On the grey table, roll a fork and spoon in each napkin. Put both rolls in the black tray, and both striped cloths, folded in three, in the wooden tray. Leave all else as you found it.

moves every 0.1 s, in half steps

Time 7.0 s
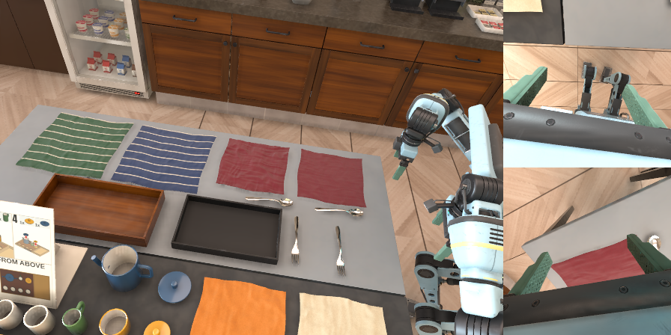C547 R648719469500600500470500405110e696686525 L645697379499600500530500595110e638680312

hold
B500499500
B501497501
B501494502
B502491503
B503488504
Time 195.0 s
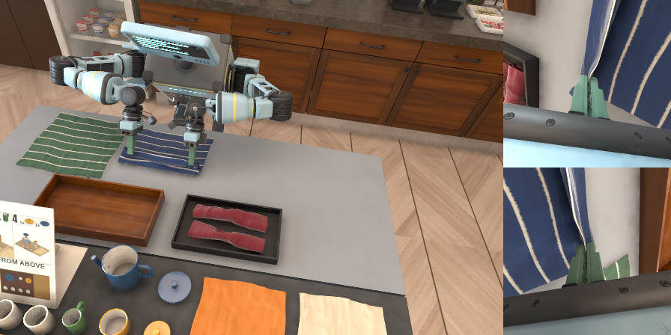C547 R403743485495587450491450414003e333694541 L460741477494586450510551586003e540694515

R501514519485502503500e490520500 L505514521486498500500
R500516517487500502500 L504518517487498499500
R500516514489500502500 L505516511488500501500
R500512510492500503500 L504512509491500501500
R499508506494502502500 L505508507494500499500
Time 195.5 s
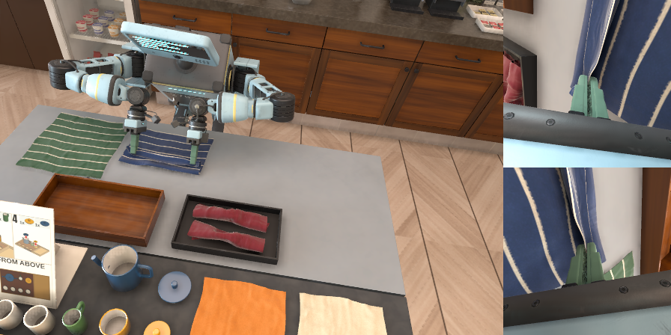C547 R403747489494580440492440421003e332697541 L461745481493580440509561579003e542696515

R498506504
L502502499
hold
hold
hold
R499500498501500502510 L502500499500498500510
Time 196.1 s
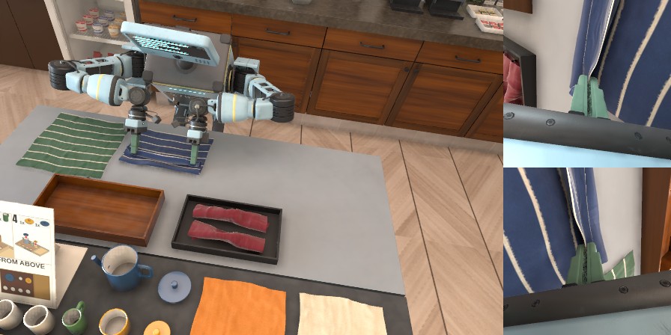C547 R403747490493579439491439421004e332698541 L461745481493579439509561578003e542696515

R499500498501500502505 L502498499502498499506
R499498498503500501503 L501498497502500499510
L499498498
R501498497500500500506 L499500498500498500516
hold
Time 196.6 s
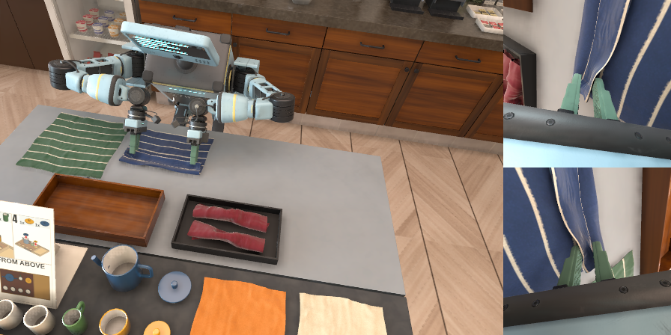C547 R403747490493580440492439421018e332697541 L461745481494579439509561579019e542696515

R500500500500500500506 L498500501502500499505
hold
R501500502503500501500 L500498500503500501500
R501500504509500499500 L501500504507500500500
R502502511516500499500 L502502511516500499500
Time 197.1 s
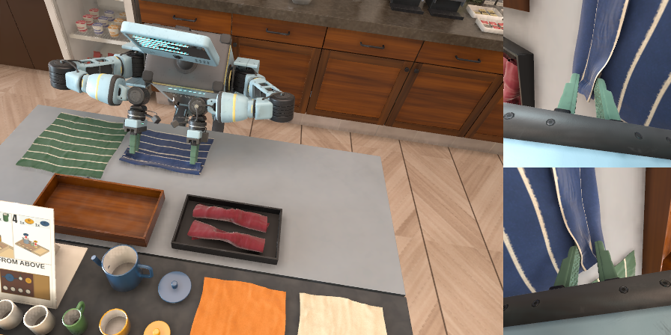C547 R403747490493582444491443418024e332697541 L461745482494582443509557582024e542696515

R502504518521500498500 L502504518519500499500
R503504522519500496500 L501504523519500499500
R503504525518500498500 L503504525519500496500
R501504526519500499500 L503504525519500496500
R503504525519502499500 L503504525518498498500
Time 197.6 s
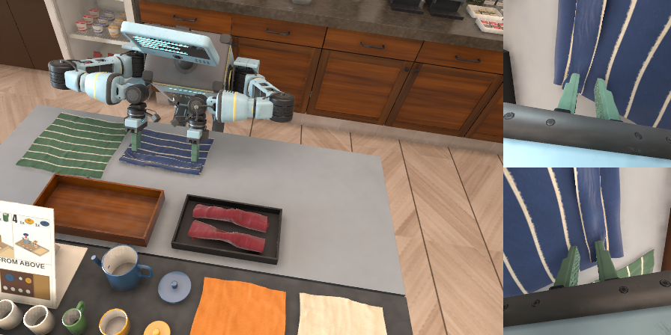C547 R404748497495591460490459409024e332697540 L462746488496591459510541591024e541696515

R504504524518500498500 L503502525516500499500
R503504525518500498500 L503502525518500498500
R503502525518500498500 L504502524518500498500e496496501
R504502527518500498500e504496499 L503502525516500499500e504494502
R504500527516500499500e499490503 L504500527516500499500
